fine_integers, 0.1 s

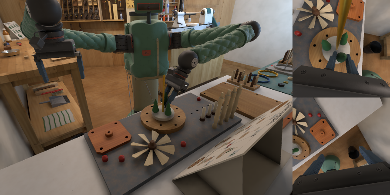R 816 -490 1071, 0 0 -100, 0 -100 0, 110. L 791 -99 895, 19 -52 -83, -94 -35 1, 29. Camera 1395 -320 1287, -85 18 -50, 22 98 -2
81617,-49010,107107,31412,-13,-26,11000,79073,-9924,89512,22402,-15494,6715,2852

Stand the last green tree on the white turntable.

81591,-49023,107122,31422,2,-28,11000,79081,-9997,89246,22401,-15496,6716,31
